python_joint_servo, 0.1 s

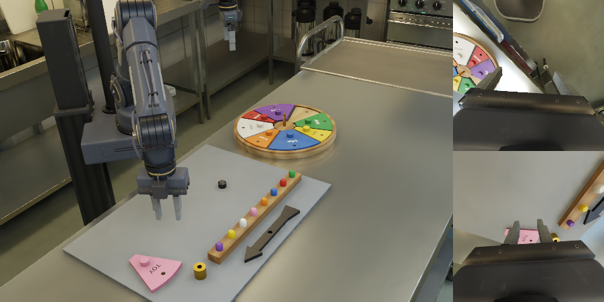R joints 68 21 -19 83 6 57 18, 121 -679 948, 0 0 -100, 96 -27 0, 36. L joints -28 19 -5 99 -18 71 30, 413 113 1078, 0 0 -100, 0 100 0, 110. Torso joints 537. Base. Camera 147 -1597 1666, 11 85 -52, 98 -17 -6
right.servo_j([1.195, 0.374, -0.325, 1.450, 0.109, 0.987, 0.318])
right.gripper.move(0.036)
left.servo_j([-0.491, 0.335, -0.094, 1.733, -0.308, 1.232, 0.526])
left.gripper.move(0.110)
torso.move(0.537)
base.move(0.000, 0.000, 0.000)

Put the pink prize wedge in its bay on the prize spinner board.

right.servo_j([1.316, 0.469, -0.327, 1.288, 0.177, 1.059, 0.212])
base.move(0.000, 0.000, 0.001)
